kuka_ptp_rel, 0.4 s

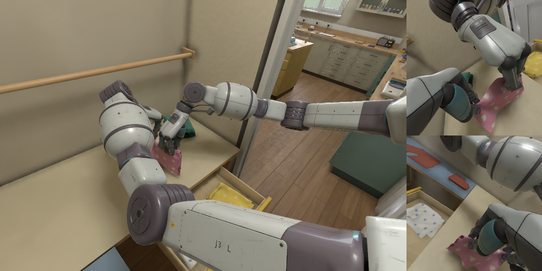R joints 59 29 -55 87 81 -73 -44, 678 -11 957, 1 0 -100, 4 100 0, 0, tips 22 45 154, 31 64 155, 6 64 155. L joints 63 8 -34 55 67 -87 -68, 802 -5 957, 0 0 -100, 4 100 0, 0, tips 23 -43 153, 30 -63 155, 7 -65 154. Torso joints 563. Base. Camera 226 414 1526, 46 -64 -61, -75 -65 12

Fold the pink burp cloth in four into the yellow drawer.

R: PTP_REL {A1 0.10, A2 0.74, A3 0.34, A4 1.74, A5 0.15, A6 -0.57, A7 1.15}
R: GRIP(0.3)
L: PTP_REL {A1 -0.35, A2 0.43, A3 0.08, A4 2.45, A5 -0.03, A6 -0.79, A7 1.71}
